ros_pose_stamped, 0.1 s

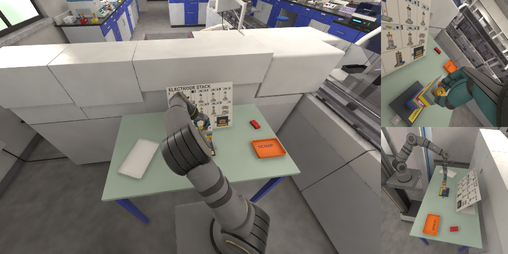R 502 27 208, -1 0 -100, 6 -100 0, 17, tips 13 24 104, 20 54 105, 5 53 104. Base. Head -8 48. Camera 18 149 762, 66 -9 -74, -14 -99 0
pose: {position: {x: 0.5025, y: 0.0272, z: 0.2076}, orientation: {x: -1.000, y: -0.031, z: 0.004, w: 0.002}}
gripper: {position: 0.0171}
thumb: {thumb_x: 0.0127, thumb_y: 0.0238, thumb_z: 0.1041}
index: {index_x: 0.0200, index_y: 0.0539, index_z: 0.1055}
middle: {middle_x: 0.0049, middle_y: 0.0531, middle_z: 0.1042}
base: {forward: 0.0000, left: 0.0000, turn_left: 0.000}
head: {pan: -0.138, tilt: 0.838}

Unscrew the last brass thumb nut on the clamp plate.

pose: {position: {x: 0.5020, y: 0.0275, z: 0.2081}, orientation: {x: -0.945, y: -0.326, z: 0.004, w: 0.001}}
gripper: {position: 0.0024}
thumb: {thumb_x: 0.0141, thumb_y: 0.0370, thumb_z: 0.1004}
index: {index_x: 0.0186, index_y: 0.0451, index_z: 0.1029}
middle: {middle_x: 0.0050, middle_y: 0.0484, middle_z: 0.1022}
base: {forward: 0.0002, left: 0.0002, turn_left: 0.000}
